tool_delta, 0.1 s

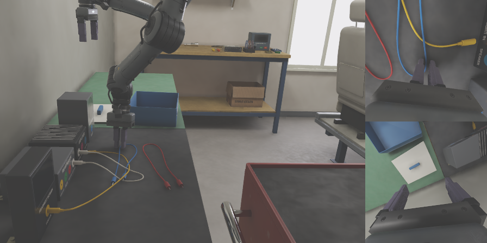R -394 136 1404, 0 100 0, -20 0 -98, 94. L -216 497 1111, -2 98 -18, -99 0 13, 15. Base. Camera 511, 1 33 94, 100 -4 0

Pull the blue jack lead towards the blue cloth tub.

L500500500500500500485 B500500500
